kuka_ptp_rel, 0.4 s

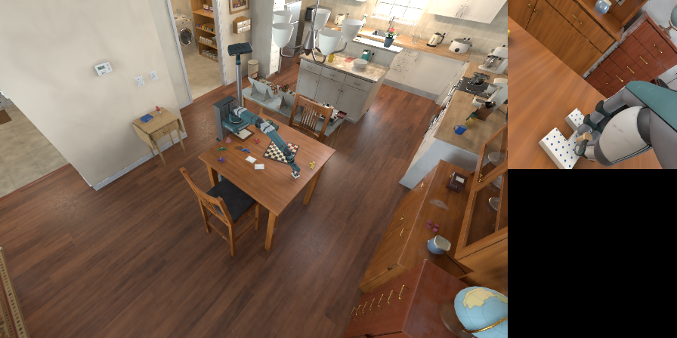R joints 4 77 39 27 0, 849 -34 31, 0 0 -100, 100 -6 0, 5, tips 15 35 125, 24 57 126, 7 55 126. Torso joints 831. Base. Camera 1408 -1220 1535, -44 49 -76, 73 68 1

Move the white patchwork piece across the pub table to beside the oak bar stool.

PTP_REL {A1 1.41, A2 -10.55, A3 18.21, A4 -7.71, A5 0.06}
GRIP(0.3)
SET_thumb({thumb_x 0.0, thumb_y 6.0, thumb_z -0.7})
SET_index({index_x -0.7, index_y -1.4, index_z -0.3})
SET_middle({middle_x 0.0, middle_y -2.1, middle_z -0.8})
